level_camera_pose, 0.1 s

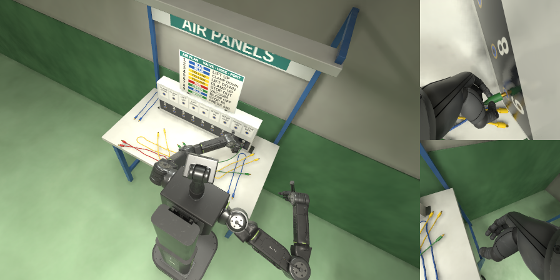R 531 1160 489, -49 78 39, 87 43 23, 24, tips 13 21 105, 18 57 105, 3 58 105, -10 58 102, -23 60 92. L 371 1343 903, 93 37 7, 37 -91 -20, 3, tips 14 -28 91, 15 -49 93, 5 -38 53, -9 -35 47, -18 -35 43. Base. Camera 2212, 8 81 58, 99 -10 0
R633790372451578539587543523024t500500500i500500500m500500500r500500500l500500500 L593836476593537507537409480003t500500500i500500500m500500500r500500500l500500500 B500500500

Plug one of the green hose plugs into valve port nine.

Ri500500499 L592835477593537507537409480000t504477485i505522482
